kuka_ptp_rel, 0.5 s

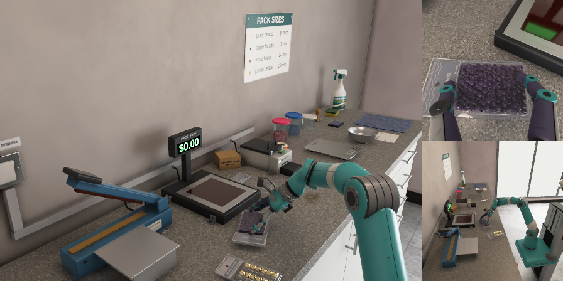R joints 41 22 91 29 67 -22, 499 -193 41, 62 29 -73, 47 -88 5, 97, tips 0 -63 122, 10 41 125, -10 56 122. Torso joints 412. Camera 17 624 645, 58 -73 -35, -78 -62 0

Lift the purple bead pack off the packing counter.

PTP_REL {A1 -4.78, A2 -9.33, A3 13.66, A4 5.46, A5 -23.46, A6 24.14}
GRIP(82.6)
